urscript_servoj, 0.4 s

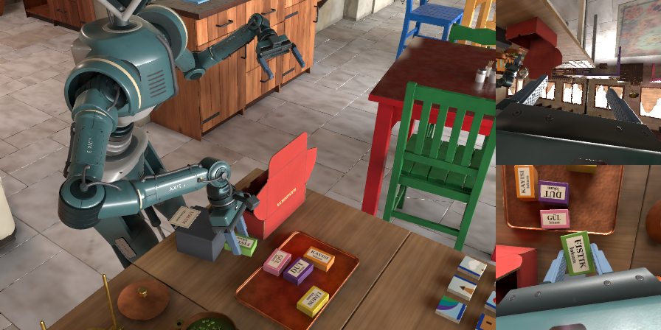R joints 35 73 -54 123 54 -74 -120, 399 -330 97, 29 -6 -95, -18 -98 0, 44. L joints 4 47 24 114 -84 80 -46, 442 323 285, 55 -69 -47, 82 56 13, 110. Torso joints 421. Base. Camera 564 -1231 942, -13 82 -56, 99 16 0
servoj([0.6131, 1.2767, -0.9411, 2.1523, 0.9357, -1.2972, -2.0925]) # right
rq_move(152) # right
servoj([0.0615, 0.8214, 0.4258, 1.9823, -1.4670, 1.3910, -0.8111]) # left
rq_move(0) # left
set_torso([0.421])
set_base([0.000, 0.000, 0.0000])

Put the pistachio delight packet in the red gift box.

servoj([0.6933, 1.0148, -0.9778, 2.3429, 0.8392, -1.6940, -1.7112]) # right
rq_move(158) # right
servoj([0.0621, 0.8216, 0.4250, 1.9811, -1.4672, 1.3909, -0.8116]) # left
set_base([0.000, 0.000, -0.0001])
